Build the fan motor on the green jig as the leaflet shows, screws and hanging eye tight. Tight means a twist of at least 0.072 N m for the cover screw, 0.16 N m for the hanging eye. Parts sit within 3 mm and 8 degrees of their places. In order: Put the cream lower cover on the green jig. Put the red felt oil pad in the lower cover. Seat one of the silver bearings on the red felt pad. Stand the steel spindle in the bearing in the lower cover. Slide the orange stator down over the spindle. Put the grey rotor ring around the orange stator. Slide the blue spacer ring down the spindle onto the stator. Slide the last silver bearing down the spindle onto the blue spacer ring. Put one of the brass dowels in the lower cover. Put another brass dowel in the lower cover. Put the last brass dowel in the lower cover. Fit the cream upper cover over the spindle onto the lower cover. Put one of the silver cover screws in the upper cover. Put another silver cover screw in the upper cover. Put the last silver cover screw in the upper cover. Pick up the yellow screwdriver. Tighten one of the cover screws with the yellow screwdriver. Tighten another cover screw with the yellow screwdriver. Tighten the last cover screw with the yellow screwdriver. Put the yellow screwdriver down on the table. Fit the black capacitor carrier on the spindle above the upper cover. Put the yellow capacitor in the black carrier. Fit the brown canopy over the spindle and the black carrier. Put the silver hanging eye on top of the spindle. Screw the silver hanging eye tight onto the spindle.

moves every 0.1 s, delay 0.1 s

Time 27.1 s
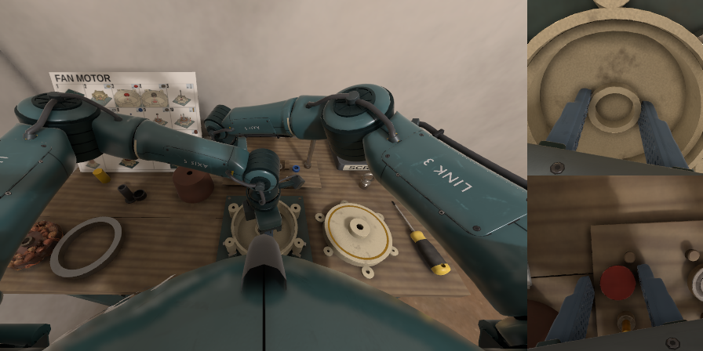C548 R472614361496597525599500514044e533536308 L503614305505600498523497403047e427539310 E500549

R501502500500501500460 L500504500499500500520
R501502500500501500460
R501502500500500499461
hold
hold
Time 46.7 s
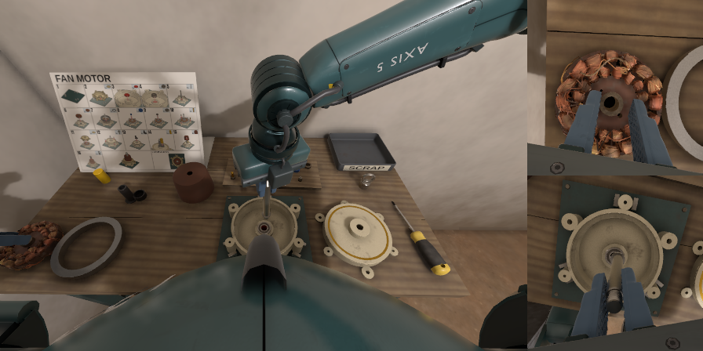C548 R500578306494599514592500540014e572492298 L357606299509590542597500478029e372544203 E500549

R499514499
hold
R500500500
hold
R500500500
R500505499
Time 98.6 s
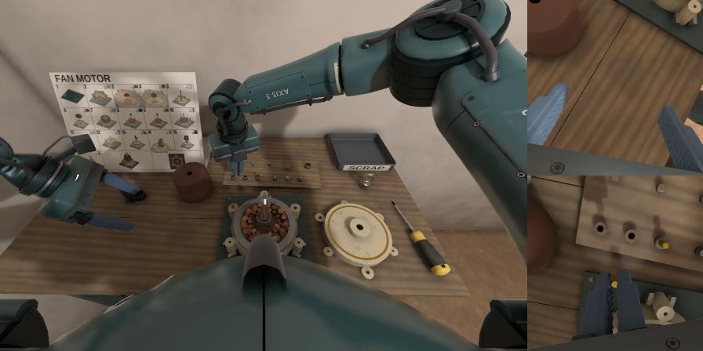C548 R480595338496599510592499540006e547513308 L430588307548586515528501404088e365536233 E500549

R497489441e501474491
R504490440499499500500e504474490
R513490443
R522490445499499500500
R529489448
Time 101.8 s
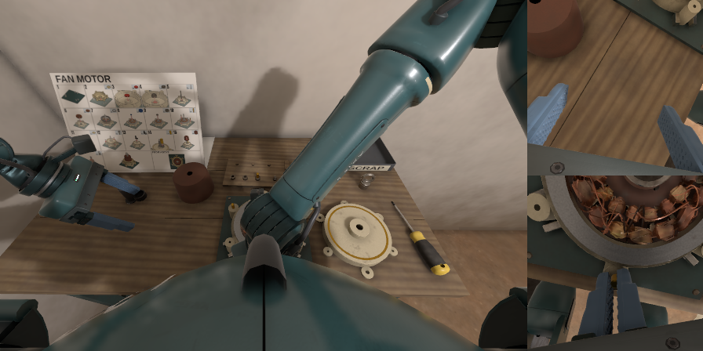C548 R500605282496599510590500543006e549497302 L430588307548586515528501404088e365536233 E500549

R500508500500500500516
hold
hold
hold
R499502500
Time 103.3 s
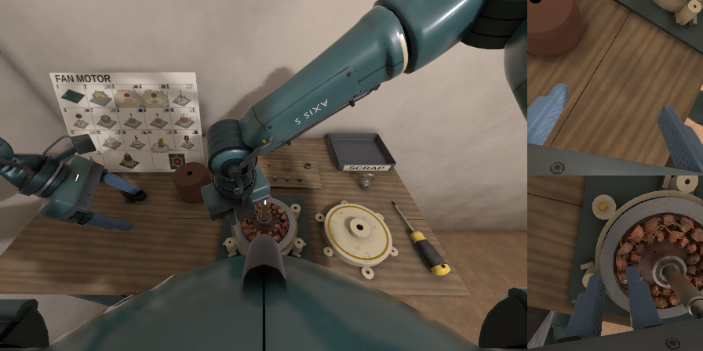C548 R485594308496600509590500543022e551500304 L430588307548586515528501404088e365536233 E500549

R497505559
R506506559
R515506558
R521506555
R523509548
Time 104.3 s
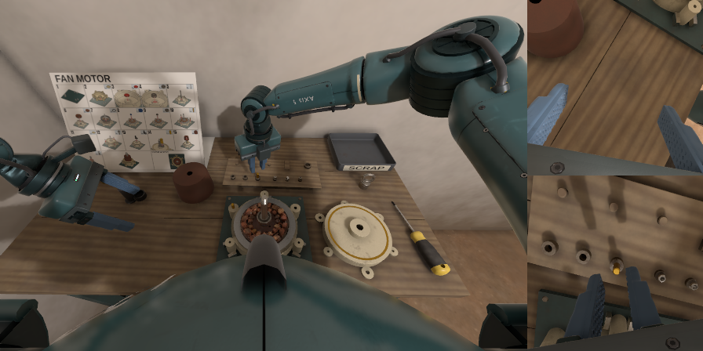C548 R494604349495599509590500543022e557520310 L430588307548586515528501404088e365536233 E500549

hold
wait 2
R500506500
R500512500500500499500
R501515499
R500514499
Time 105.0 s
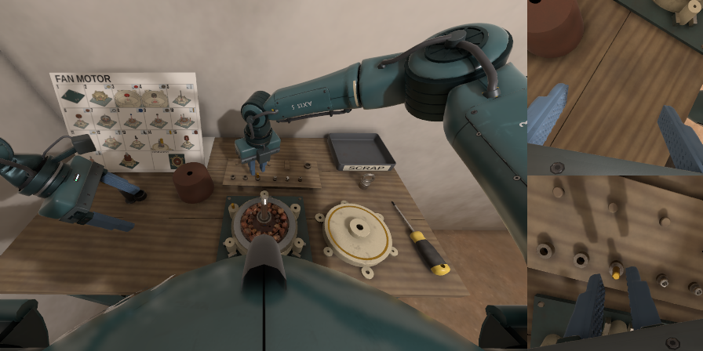C548 R494607350496600509590500543022e556522311 L430588307548586515528501404088e365536233 E500549

R500509500
R500503500
hold
hold
R500500500500500500478
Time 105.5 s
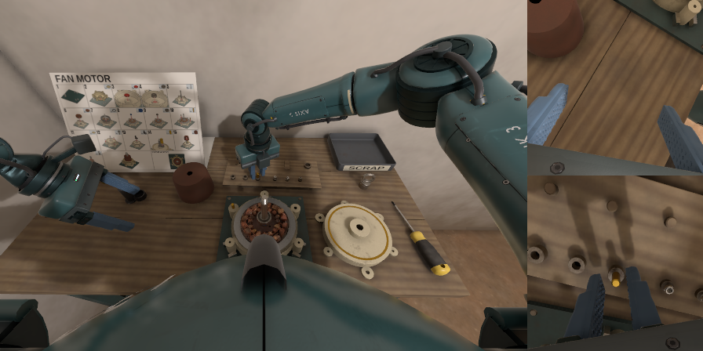C548 R494610349496600509590500543022e555523311 L430588307548586515528501404088e365536233 E500549

hold
hold
hold
hold
hold
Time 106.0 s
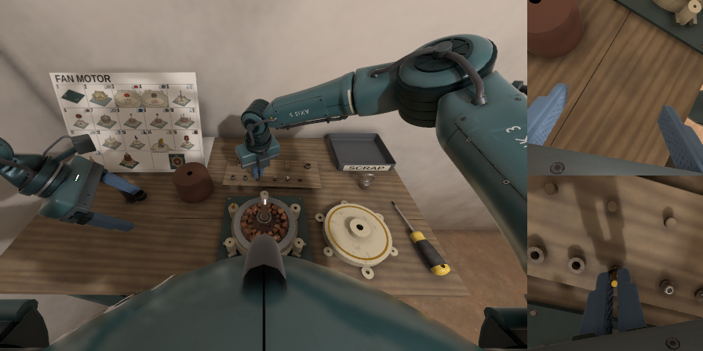C548 R494610349496600509590500543006e555523311 L430588307548586515528501404088e365536233 E500549

R500498500
R500489500e501490498
R502478498500502500500
R510467488500510500500
R519461477500519500500
R529466466500528500500
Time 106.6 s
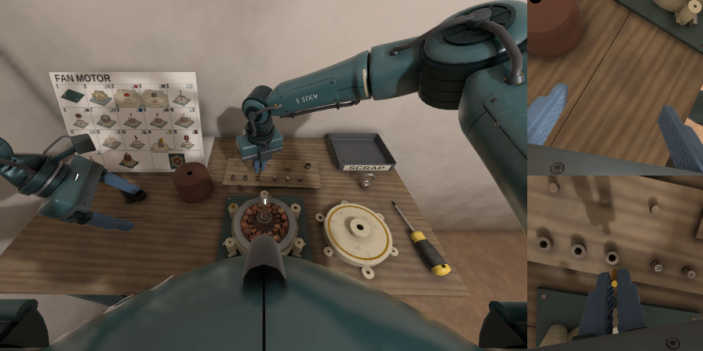C548 R498597344497599510595500530006e561512308 L430588307548586515528501404088e365536233 E500549

R535476457500534500500
R538482453499537500500e528460478
R538485454499536500500
R533497460499532500500
R526510468499525500500e519497493
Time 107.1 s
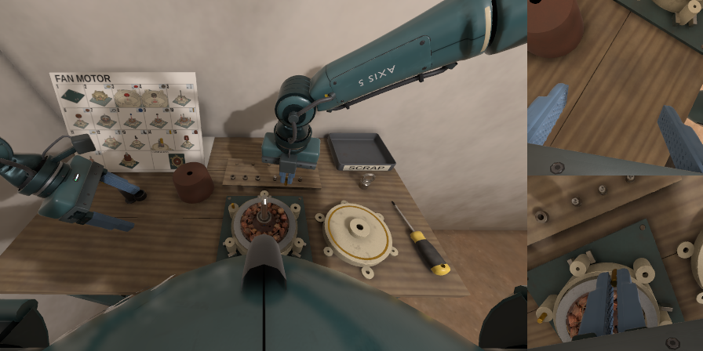C548 R517589322503599510595500470006e575493298 L430588307548586515528501404088e365536233 E500549

R516520481499515499500e511511503
R507522491500507499500e505517508
R501515497
hold
hold
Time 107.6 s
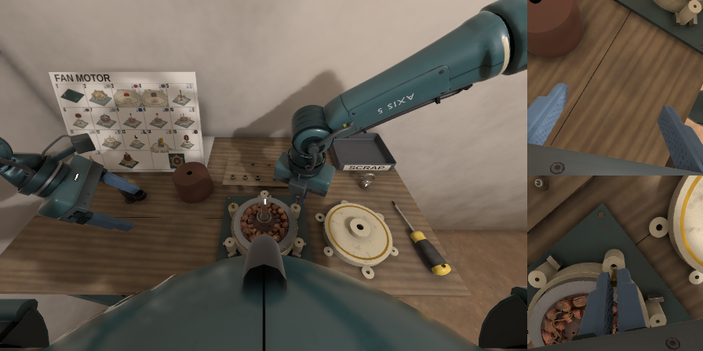C548 R521596317505599509590499456006e578498299 L430588307548586515528501404088e365536233 E500549

hold
R499506500e503509504
R498512500e504518508
R499513501
R499510501
R499508500
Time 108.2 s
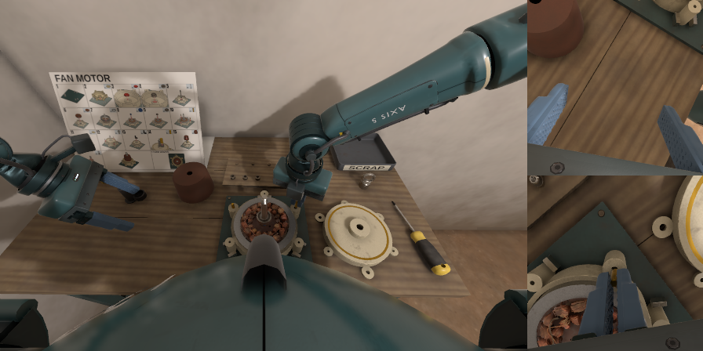C548 R521600317505599509590499456006e579503302 L430588307548586515528501404088e365536233 E500549

R500507500
R501505500
R501504500
hold
hold
R501507500
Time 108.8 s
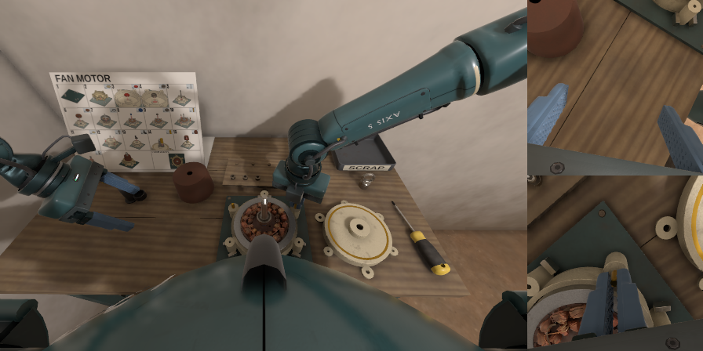C548 R520602317505599509590500457006e578504303 L430588307548586515528501404088e365536233 E500549

R501510500
R501512500
R501513500e501513505
R501512500e503512504
hold
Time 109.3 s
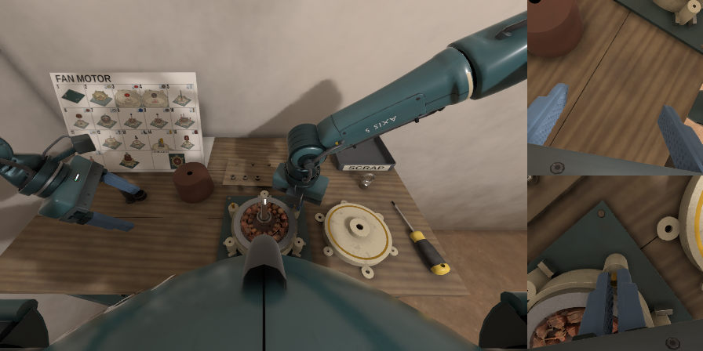C548 R520605317505599510590500457006e578507304 L430588307548586515528501404088e365536233 E500549

hold
hold
R501509500499500500516
hold
hold
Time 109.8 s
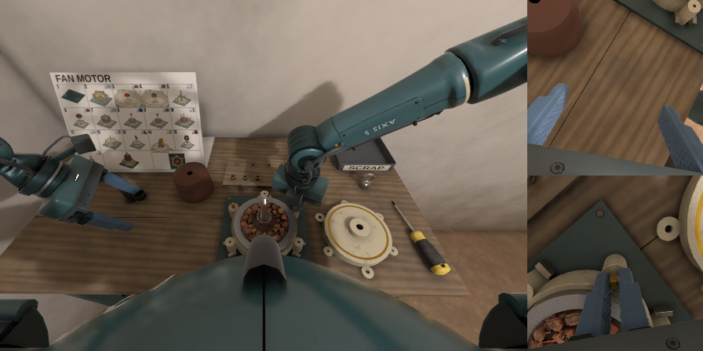C548 R521605317505599509590499457013e578507304 L430588307548586515528501404088e365536233 E500549

hold
R496503503
R496495503
R497484502501499501500
R506471499503493501500
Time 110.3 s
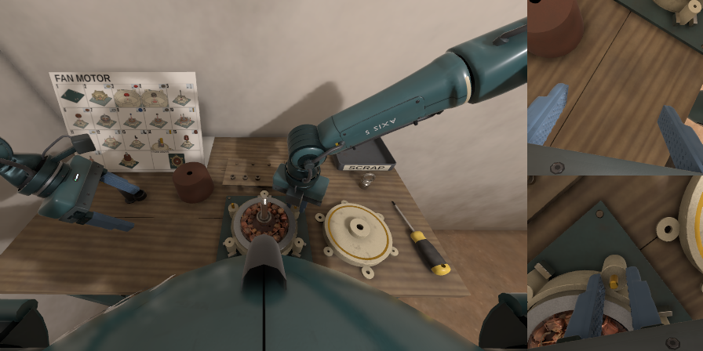C548 R520604317505600509590499457022e579507303 L430588307548586515528501404088e365536233 E500549

R516466496505486501500
R524475494507477502500
R529488492509470502500e553507475
R532498491510467503500e564528471
R533503490510466503500e566539463
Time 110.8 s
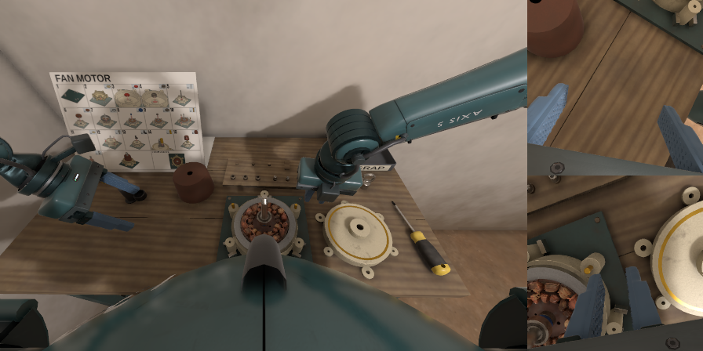C548 R531592314496598521600506494022e596502293 L430588307548586515528501404088e365536233 E500549

R533505490510466502500e560541454
R532504490510467502500e556543443
R531504490510467502500e548541435
R531504490510468502500e536537431
R530509489509469502500
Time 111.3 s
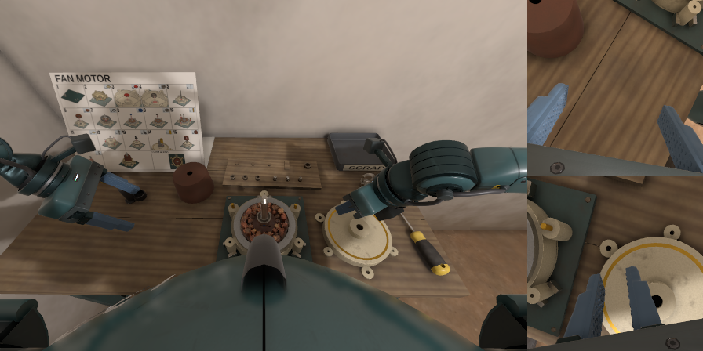C548 R549594308473591531581505558022e630527259 L430588307548586515528501404088e365536233 E500549

R527514489508471502500
R519518491506479501500
R510520495503489500500
R503514499
R501506500
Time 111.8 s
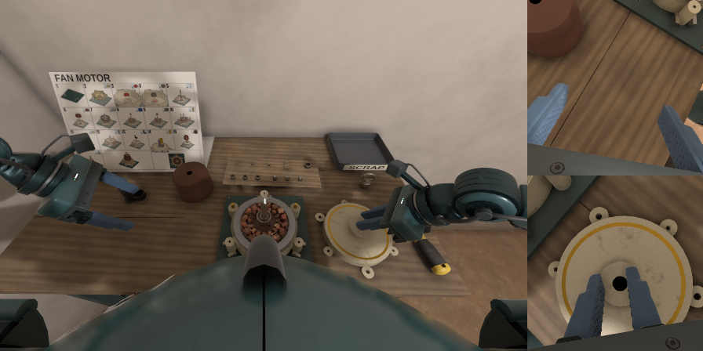C548 R558602305462588529560500580022e634534242 L430587307548586515528501404088e365536233 E500549

hold
hold
R500499500500500500540
R500499500500500500540
R500500500500500500540
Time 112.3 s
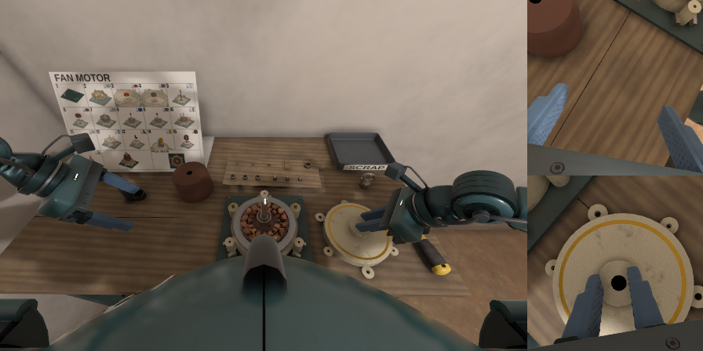C548 R558602305462588529560500580034e634534242 L430587307548586515528501404088e365536233 E500549

R500500501500500500532
hold
R500500500
hold
hold
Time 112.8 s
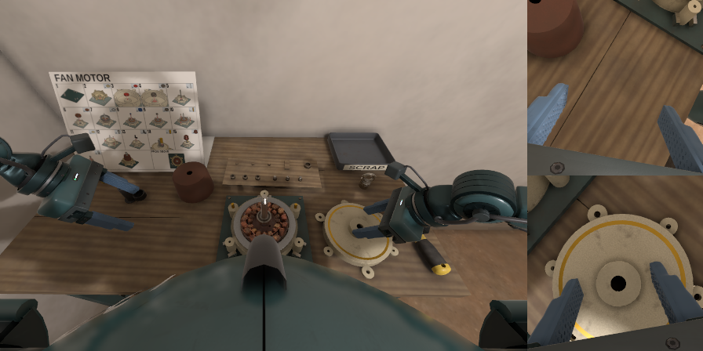C548 R558602305462588529560500580066e634534243 L430587307548586515528501404088e365536233 E500549

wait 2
R500501500
R499507500
R499513501
R500517501
R500517500
R500511500
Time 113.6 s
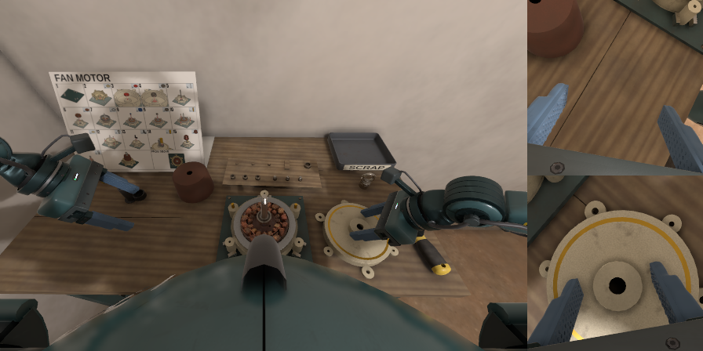C548 R557607305462588529560500580066e634534245 L430588307548586515528501404088e365536233 E500549

hold
hold
hold
R500500500501500500460
R500500500501500500460
R500500499500500500460
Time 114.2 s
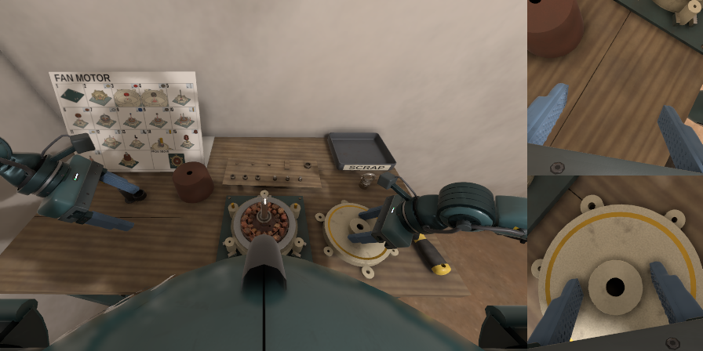C548 R557609306462588529560500580060e634534246 L430587307548586515528501404088e365536233 E500549

R500500500500500500460
R500500500500500500460
R500500500500500500490
R499495500500500500490
R499485500500500500490
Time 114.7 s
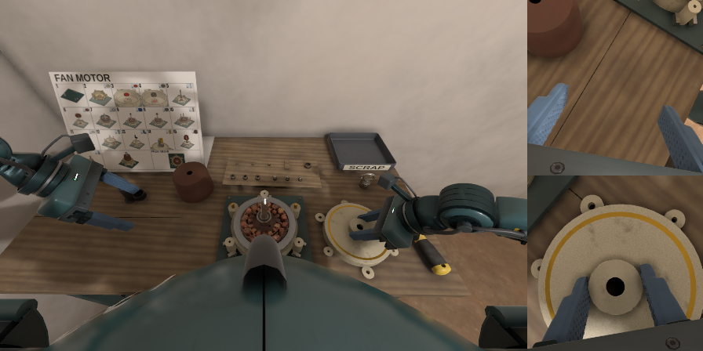C548 R557609305462588529560500580047e634534246 L430587307548586515528501404088e365536233 E500549

R494470502
R486455504
R477448507
R467447511500500501500
R460451511
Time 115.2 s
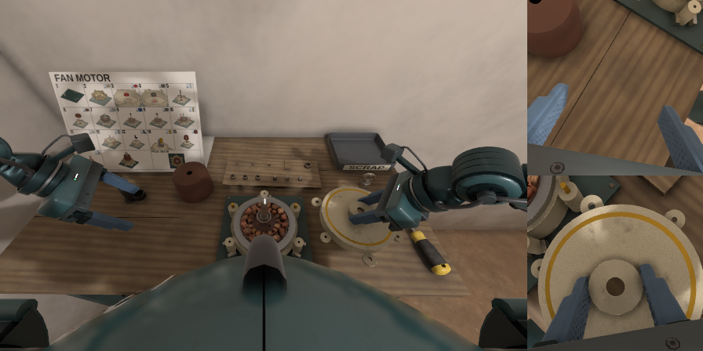C548 R548587308462588529560500580047e632529252 L430587307548586515528501404088e365536233 E500549

R457453507
R454455500
R451459493501501501500
R447466491
R442474494e452463546
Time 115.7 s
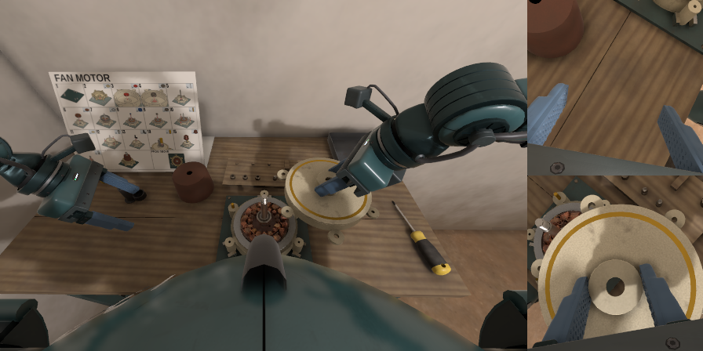C548 R524566307462588529561500579047e618513277 L430587307548586515528501404088e365536233 E500549

R442483497e446466542
R446494499e447477536
R457508500e455491530
R474525501e470504523
R489534501e483513516
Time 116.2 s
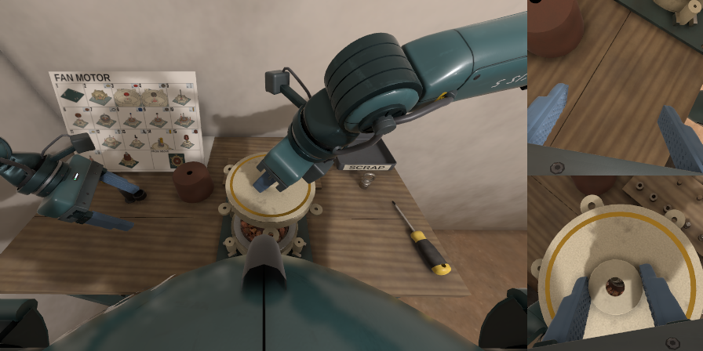C548 R499567306462588529561500579047e594503295 L430588307548586515528501404088e365536233 E500549

R498532500e492514510
R501521500e497512506
R501509500
hold
hold
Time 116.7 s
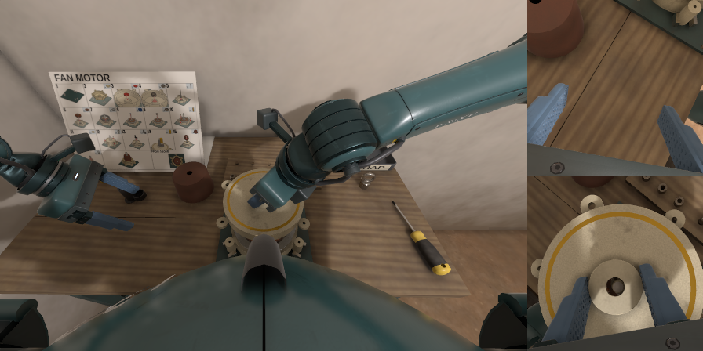C548 R498576306462588529561500579047e591508298 L430588307548586515528501404088e365536233 E500549

hold
R501505500500500499500
R502512500
R501521499501500499500
R500527499
R500530499e494517508
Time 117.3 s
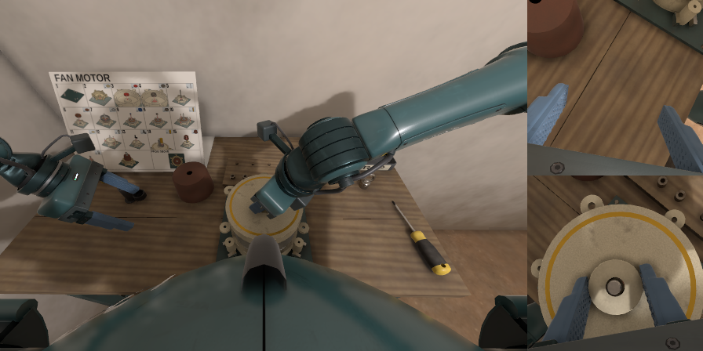C548 R499585306463588530561499579047e590513301 L430588307548586515528501404088e365536233 E500549

R501529500e496518507
R501522500e497515505
R500515499e498511504
R500510499e498508502
R501514499e497509503
